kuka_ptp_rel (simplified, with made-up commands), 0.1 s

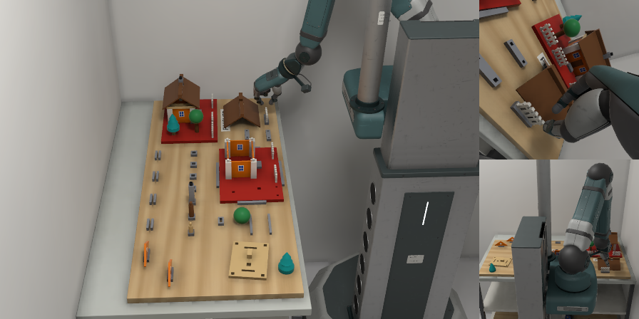R joints -64 35 135 -32 -33, 260 405 84, 36 0 -93, 0 100 0, 6, tips 15 32 125, 16 62 125, 7 44 74. Torso joints 687. Base. Camera -1447 540 1118, 81 -2 -59, -3 -100 -1

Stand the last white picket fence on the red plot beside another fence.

PTP_REL {A1 0.00, A2 1.66, A3 -0.40, A4 -1.29, A5 0.01}
